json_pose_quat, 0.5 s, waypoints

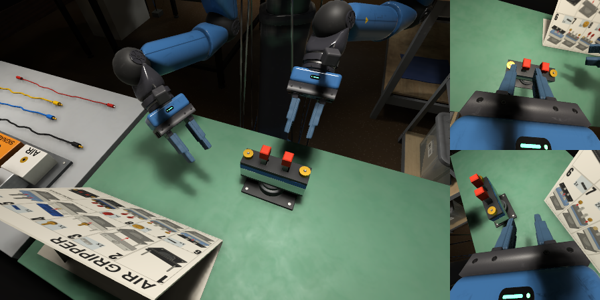R 413 -215 1010, 46 59 -67, 79 -62 0, 39. L 372 6 1043, 70 -24 -67, -30 -95 2, 35. Base. Camera 720 -84 1433, -59 -13 -80, -11 99 -8
{"right": {"position": [0.413, -0.215, 1.010], "rotation": [0.178, -0.821, -0.400, -0.366], "gripper": 0.039}, "left": {"position": [0.372, 0.006, 1.043], "rotation": [0.070, 0.903, -0.137, 0.400], "gripper": 0.035}, "base": [0.000, 0.000, 0.000]}

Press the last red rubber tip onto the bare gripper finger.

{"right": {"position": [0.412, -0.215, 1.011], "gripper": 0.040}, "left": {"position": [0.412, 0.081, 1.051], "rotation": [0.106, 0.919, -0.003, 0.379], "gripper": 0.050}}
